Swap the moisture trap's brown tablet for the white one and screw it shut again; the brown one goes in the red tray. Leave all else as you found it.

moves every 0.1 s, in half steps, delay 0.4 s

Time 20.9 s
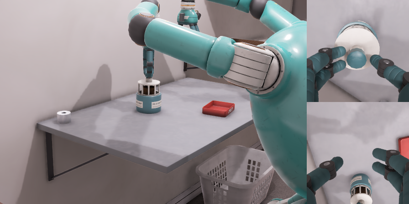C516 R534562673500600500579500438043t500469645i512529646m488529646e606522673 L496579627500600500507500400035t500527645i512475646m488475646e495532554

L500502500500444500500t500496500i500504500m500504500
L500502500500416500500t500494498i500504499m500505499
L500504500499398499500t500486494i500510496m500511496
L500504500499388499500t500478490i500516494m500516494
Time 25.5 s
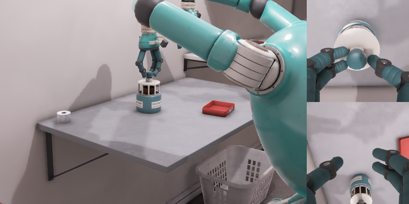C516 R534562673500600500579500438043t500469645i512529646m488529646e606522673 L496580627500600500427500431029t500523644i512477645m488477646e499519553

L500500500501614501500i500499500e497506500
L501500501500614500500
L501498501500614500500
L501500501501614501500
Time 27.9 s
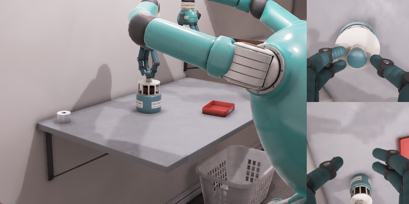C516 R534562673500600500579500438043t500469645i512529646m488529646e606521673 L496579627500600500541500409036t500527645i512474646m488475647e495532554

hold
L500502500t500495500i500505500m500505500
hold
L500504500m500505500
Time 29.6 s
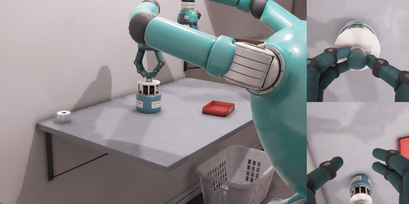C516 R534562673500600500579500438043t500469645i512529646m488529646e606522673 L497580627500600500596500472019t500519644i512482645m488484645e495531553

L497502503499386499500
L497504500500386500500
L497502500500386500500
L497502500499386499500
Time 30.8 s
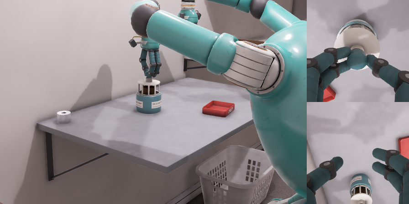C516 R534562673500600500579500438043t500469645i512529646m488529646e606522673 L496580628500600500438500579019t500519644i512482645m488484646e497526553

L500502497499386501500
L500502497499386499500
L501504499499386499500
L501502499499390499500
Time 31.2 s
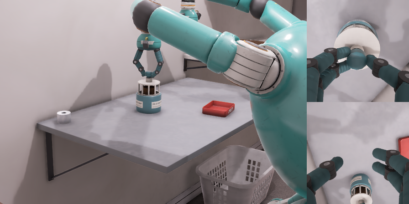C516 R534562673500600500579500438043t500469645i512529646m488529646e606522673 L496580628500600500400500507019t500518644i512482646m488484646e498523553

L501502499500406500500
L501504499500428500500
L501502499500460500500
hold
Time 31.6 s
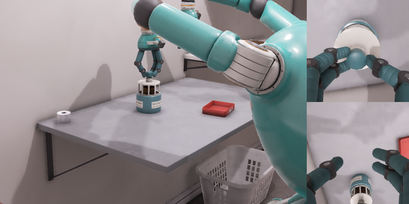C516 R534562673500600500579500438043t500469645i512529646m488529646e606522673 L496580627500600500428500430019t500518644i512482646m488484646e499520553

hold
Lt500482493i500515495m500513495
L501500501t500494498i500505499m500505499
Lt500501500i500499500m500499500
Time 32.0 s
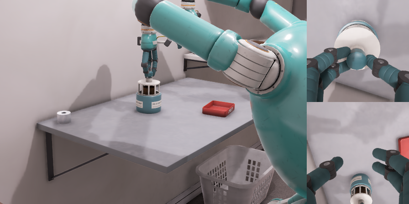C516 R534562673500600500579500438043t500469645i512529646m488529646e606522673 L496580627500600500474500404019t500518644i512482646m488484646e499518553

L500500500500506500500t500502500i500498500m500498500
L500498500500528500500t500503500i500497500m500497500e503496503
L500498500500554500500t500503500i500496500m500496500
L501496501500584500500t500504500i500495500m500493500
L500498500500604500500t500504500i500496500
L499498501501612501500
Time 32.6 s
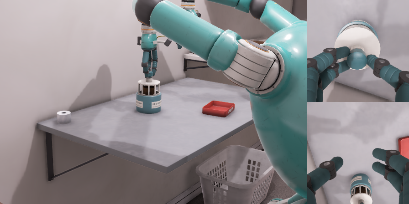C516 R534562673500600500579500438043t500469645i512529646m488529646e606522673 L496580627500600500473500404023t500521645i512480646m488482646e499518553

L499498501501616501500
L500498500500616500500
L501500501500616500500
L501500501501616501500
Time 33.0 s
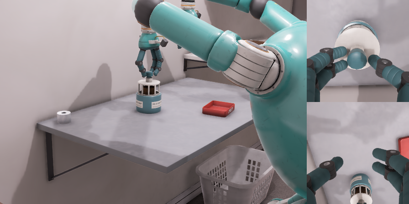C516 R534562673500600500579500438043t500469645i512529646m488529646e606522673 L496579627500600500426500433032t500525645i512475646m488476646e499519553

L501500501501616501500
L500500500500614503500e497508500
L500500500501614501500
L501500501500616500500
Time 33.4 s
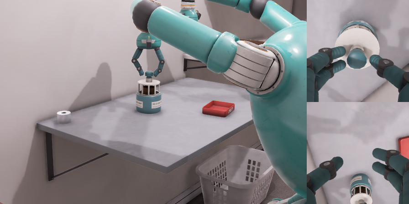C516 R534562673500600500579500438043t500469645i512529646m488529646e606522673 L496579627500600500401500512035t500526645i512474646m488474646e498523553

L500502500500616500500
L501500501501616501500
L501500499501616501500e497504497
L501500499500616500500
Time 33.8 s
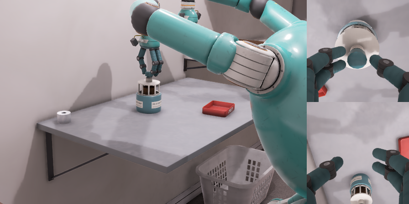C516 R534562673500600500579500438043t500469645i512529646m488529646e606521673 L496579628500600501444499583035t500526645i512474646m488474646e497525553

L500500500500614500500
L500502500500614500500
L501500499501616501500
L501500499501616501500
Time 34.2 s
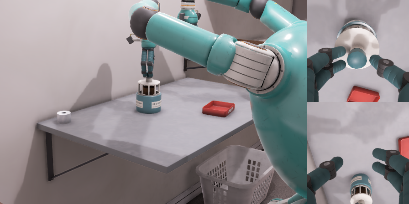C516 R534562673500600500579500438043t500469645i512529646m488529646e606521673 L496579628500600500526500597035t500526645i512474646m488474646e496527553

L499500499500612500500
L499500499500596500500
L500500500500572500500
L500500500500540500500
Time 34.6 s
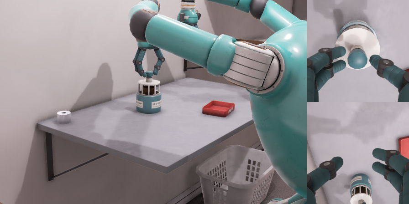C516 R534562673500600500579500438043t500469645i512529646m488529646e606521673 L497579627500600500590500544035t500526645i512474646m488474646e496530554

L500500500500514500500
hold
hold
L503502500t500497500i500504500m500504500
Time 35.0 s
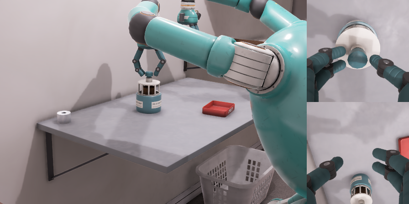C516 R534562673500600500579500438043t500469645i512529646m488529646e606521673 L496579627500600500597500476035t500526645i512474646m488474646e495531554

hold
Lt500497501
L500502500500496500500t500497501i500504501m500504501
L500502500500474500500t500496500i500504500m500504500e501492499
L500502500500446500500t500495500i500505500m500505500
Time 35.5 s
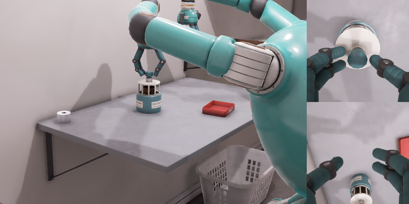C516 R534562673500600500579500438043t500469645i512529646m488529646e606521673 L497579627500600500595500470034t500526645i512475646m488475646e495531554

L500502500500418500500t500496499i500503499m500503499
L500502500500398500500t500487496i500509497m500509497
L499504501500390500500t500478490i500516493m500517493
L499502501499388499500t500475487i500519492m500519492
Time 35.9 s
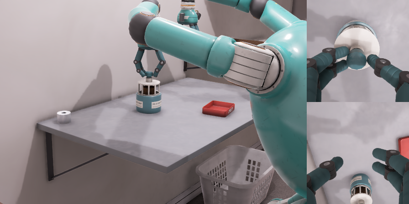C516 R534562673500600500579500438043t500469645i512529646m488529646e606522673 L497580627500600500597500478025t500522646i512479647m488480647e495531554

L499502501499388499500t500475488i500519493m500520493
L499502499500388500500m500519493
L499502499500388500500e501488499
L499502499499388499500
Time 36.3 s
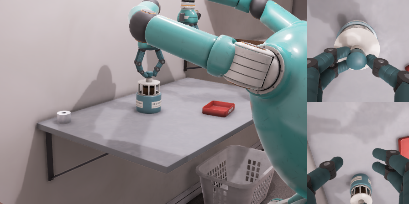C516 R534562673500600500579500438043t500469645i512529646m488529646e606522673 L497580627500600500589500545020t500519645i512482646m488482646e495530554

L499502499499388499500
L500502497500388500500
L500502497500388500500
L500502497499388499500e504486498
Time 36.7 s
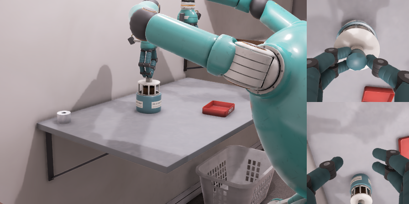C516 R534562673500600500579500438043t500469645i512529646m488529646e606522673 L497580628500600500527500596019t500518645i512483646m488482646e496528554

L501502499499388499500
L501502499499388499500
L501502499499390499500
L501502499500390500500
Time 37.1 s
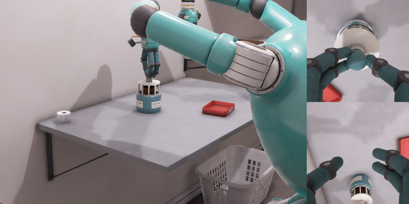C516 R534562673500600500579500438043t500469645i512529646m488529646e606522673 L496580628500600501447499585019t500518645i512483646m488482646e496526553

L503502497500388500500
L503502497499388499500
L503502500499388499500e509484502
L503502500500392500500
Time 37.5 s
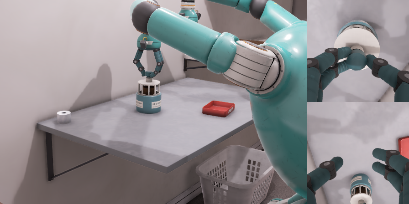C516 R534562673500600500579500438043t500469645i512529646m488529646e606522673 L496580627500600500402500519019t500518645i512483646m488482646e497523553

L503502500500408500500
L501502501499428499500
L501502501500458500500
hold
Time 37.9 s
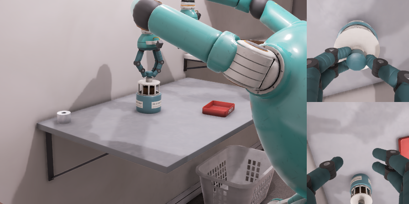C516 R534562673500600500579500438043t500469645i512529646m488529646e606522673 L496580627500600500419500441019t500518645i512483646m488482646e498521553

hold
hold
L501494501
L501486501
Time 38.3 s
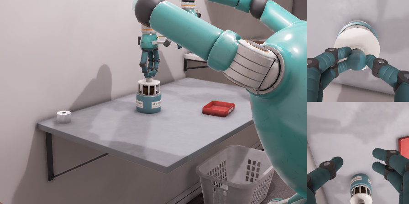C516 R534562673500600500579500438043t500469645i512529646m488529646e606522673 L496580627500600500461500408019t500518645i512483646m488482646e499519553

L501486501
hold
Lt500477489i500517493m500520492
L500488500t500478490
Lt500479491i500516494m500519493
